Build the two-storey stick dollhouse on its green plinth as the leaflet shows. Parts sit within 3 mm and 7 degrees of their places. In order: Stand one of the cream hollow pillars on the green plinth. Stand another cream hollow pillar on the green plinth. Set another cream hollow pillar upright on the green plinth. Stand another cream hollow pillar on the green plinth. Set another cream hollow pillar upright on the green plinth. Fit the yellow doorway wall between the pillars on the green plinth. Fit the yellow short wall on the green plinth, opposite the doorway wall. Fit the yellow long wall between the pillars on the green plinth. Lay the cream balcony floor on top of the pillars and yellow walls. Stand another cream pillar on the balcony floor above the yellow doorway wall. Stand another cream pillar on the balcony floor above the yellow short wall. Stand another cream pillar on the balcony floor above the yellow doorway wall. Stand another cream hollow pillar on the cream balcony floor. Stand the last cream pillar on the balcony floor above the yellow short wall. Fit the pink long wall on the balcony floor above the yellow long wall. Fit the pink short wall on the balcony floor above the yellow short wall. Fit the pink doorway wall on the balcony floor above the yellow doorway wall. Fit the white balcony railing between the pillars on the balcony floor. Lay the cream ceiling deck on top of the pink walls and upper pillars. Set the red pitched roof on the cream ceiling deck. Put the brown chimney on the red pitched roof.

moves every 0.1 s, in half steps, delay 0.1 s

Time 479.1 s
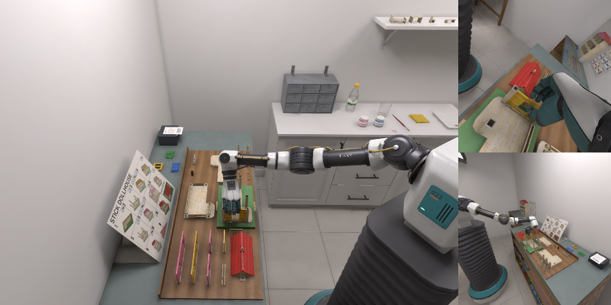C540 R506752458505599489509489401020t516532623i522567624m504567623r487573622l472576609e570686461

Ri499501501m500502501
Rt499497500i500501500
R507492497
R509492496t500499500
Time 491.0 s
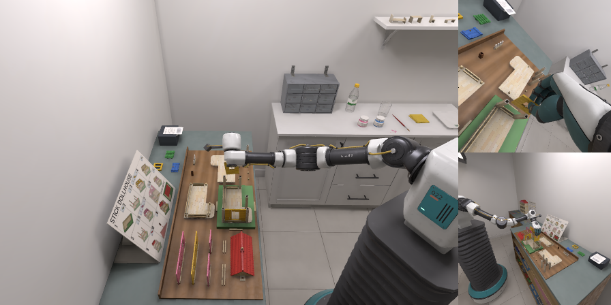C540 R501728507509600496493504600000t517542622i521558622m505557621r488567622l472569609e578689470

hold
hold
hold
hold
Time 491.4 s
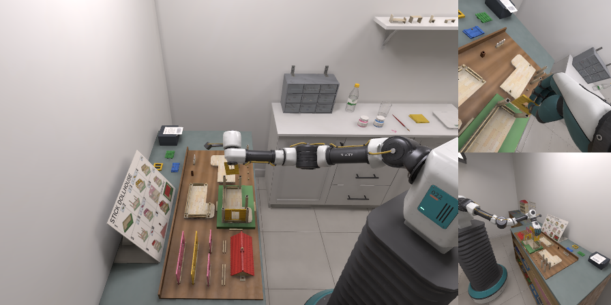C540 R500728507509600496493505600000t517542622i521558622m505557621r488567622l472569609e579689471

R505496497
hold
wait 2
R504498500
R503500501499500498500
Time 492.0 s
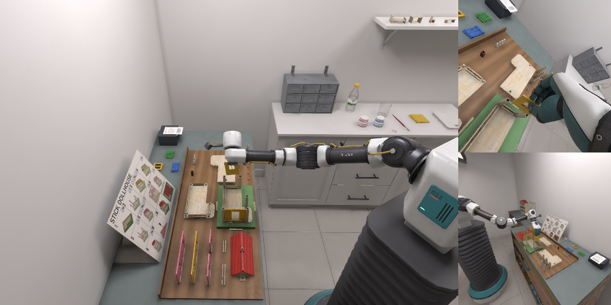C540 R501728507509600496493505600000t517542622i521558622m505557621r488567622l472569609e579689471

R503504501
R504508498
R504510498
R504508498
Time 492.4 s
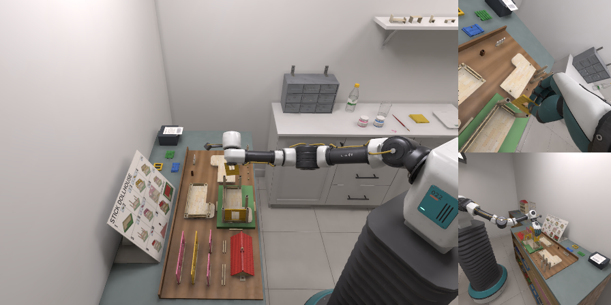C540 R501729508510599495493505600000t517542622i521558622m505557621r488567622l472569609e578690470

R499502498
R499500498501502502500
R504500498501502506500
R511502499501500511500
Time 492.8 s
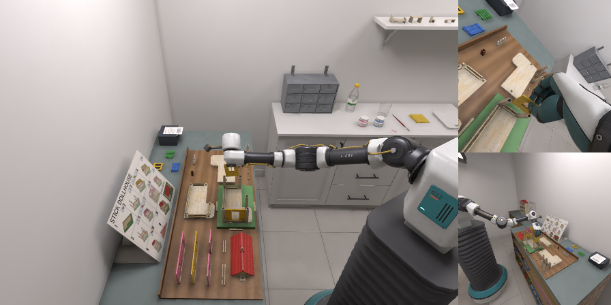C540 R500731508509599495494505600000t517542622i521558622m505557621r488567622l472569609e578690469

R516502501501500515500
R517504499501500515500
hold
R505498497
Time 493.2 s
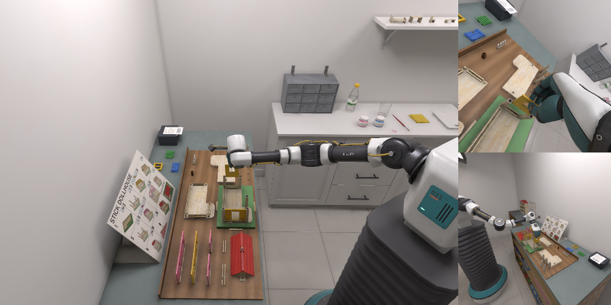C540 R502733508499600496493504600000t517542622i521558622m505557621r488567622l472569609e586690478

hold
hold
hold
R505514497
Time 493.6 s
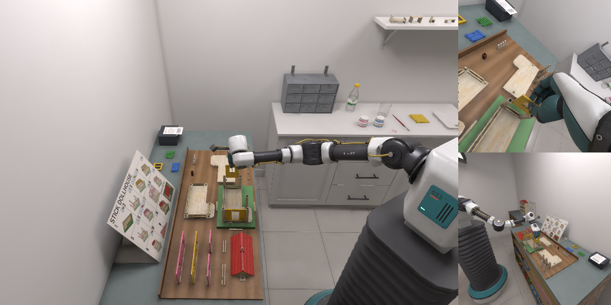C540 R502733508499600496493504600000t517542622i521558622m505557621r488567622l472569609e586690479

R505534496499498503500
R505554496
R504560498
R503550496
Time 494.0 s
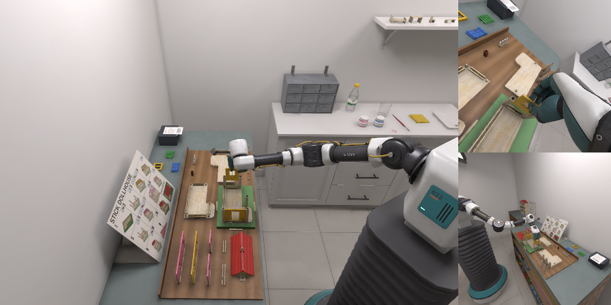C540 R502742507498600495493505600000t517542622i521558622m505557621r488567622l472569609e587695476

R503534496
R504514498
hold
hold
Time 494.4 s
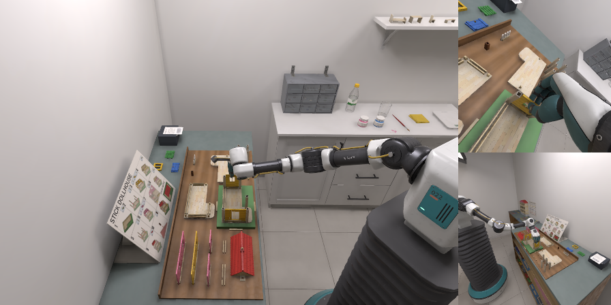C540 R502748507498600495492505600000t517542622i521558622m505557621r488567622l472569609e587697473

hold
hold
R502498499502500499500
hold
R504500498
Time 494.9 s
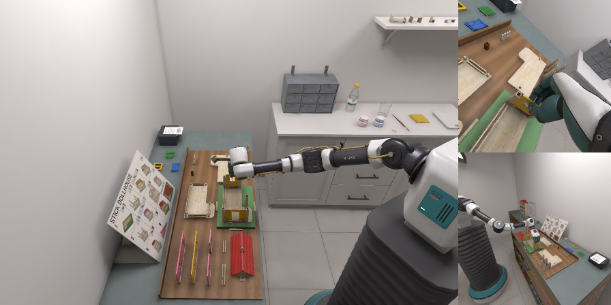C540 R502749507499600496493504600000t517542622i521558622m505557621r488567622l472569609e587697473

R504502498
R504502498
R501502497
R503502496
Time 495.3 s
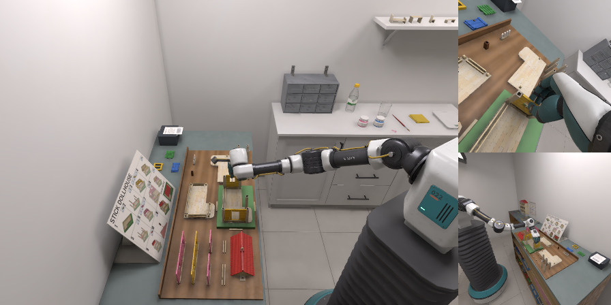C540 R502749508499600496493504600000t517542622i521558622m505557621r488567622l472569609e587697473

R504504498
R504504500499500503500
R504504498500500504500
R505502497
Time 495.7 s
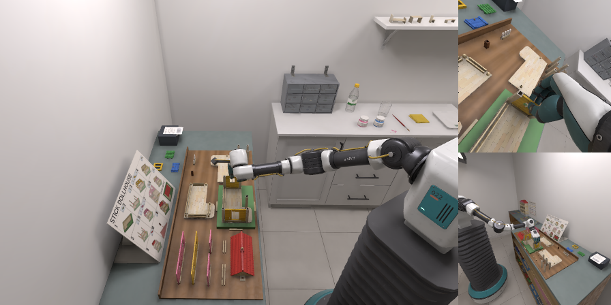C540 R502751508498600496492504600000t517542622i521558622m505557621r488567622l472569609e587698473

R505502497
R504500498
hold
hold
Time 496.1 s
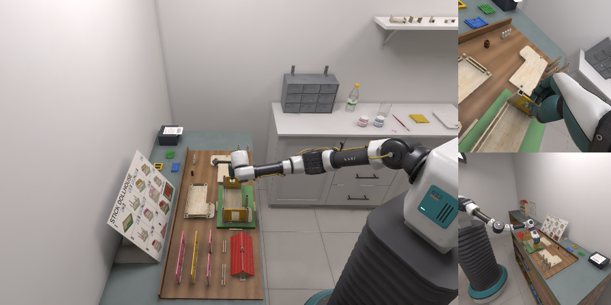C540 R503752508497600496492504600000t517542622i521558622m505557621r488567622l472569609e588698473

Rt500502499i500499499m500499499
Rt501500500i500499500m500499500
Rt500498500i500502500m500502500r500502500l500502500
Rt500496500i500504500m500504500r500505500l500505500
Rt499488501i500509502m500509502r500505500l500505500
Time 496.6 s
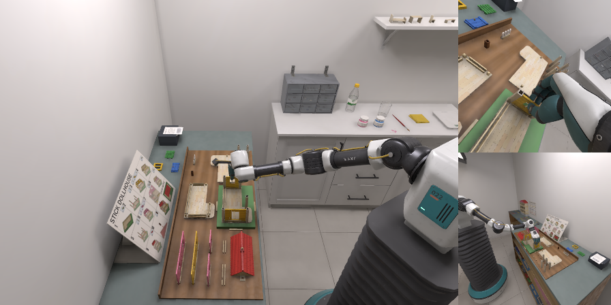C540 R503752507497600496492504600005t517540622i521560622m505559621r487569622l472572609e588698473

Rt499486502i500510503m500508503r500502500l500501500
Rt499489502i500505502m500507503
Rt499493501i500502501m499504502
R504494498i500501501m499503502
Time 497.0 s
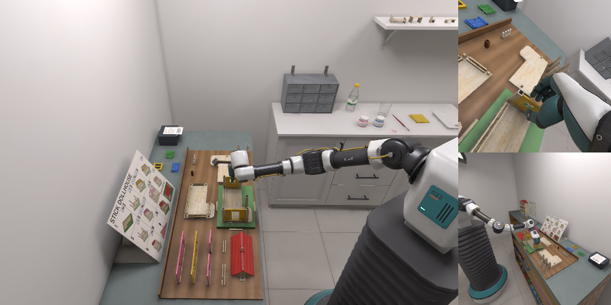C540 R503752507497600496492504600027t516526624i521569624m505568624r487571622l472573609e588698473

R502492499
R502482499
R503468496m500501500
R501456488500496500500
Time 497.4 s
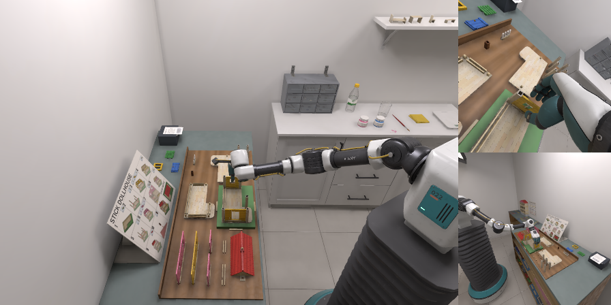C540 R502750507497600496492504600031t515524624i521570625m504570626r488571622l472573609e588698473

R499450474500492500500
R497456446502486499500
R492476413502478499500
R486492390502470499500
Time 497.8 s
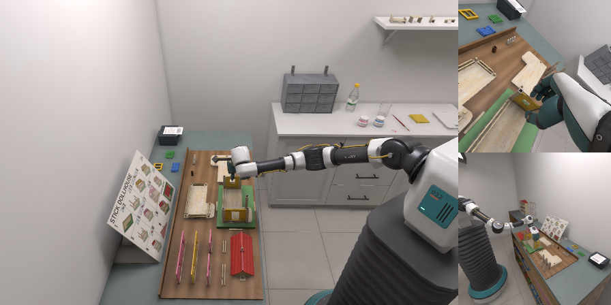C540 R502742500497600497485503599031t515524624i521570625m504571625r488571622l472573609e589696476

R484500382502468499500
R487500382502468499500
R487500382501468502500
R488500384501468502500
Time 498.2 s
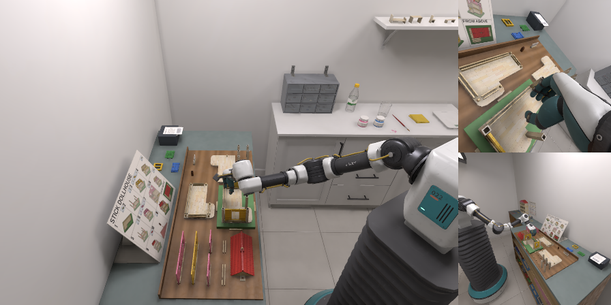C540 R498742473498600498460501592031t515524624i521570625m504571625r488571622l472573609e589706463

R488502384500468500500
R489500386500470500500
R490500385502470499500
R492498384503470501500
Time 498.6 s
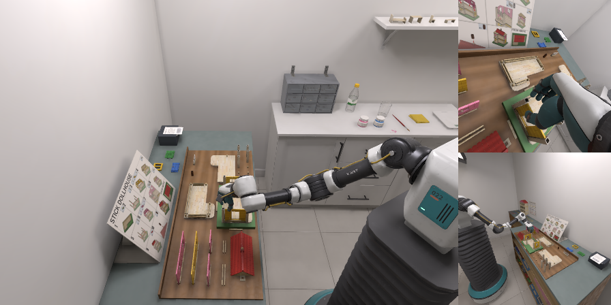C540 R495743449499600498441501580031t515524624i521570625m504571625r488571622l472573609e588713446

R495498385503470501500
R498496397501474502500
R502496420501480502500
R502494448501488502500
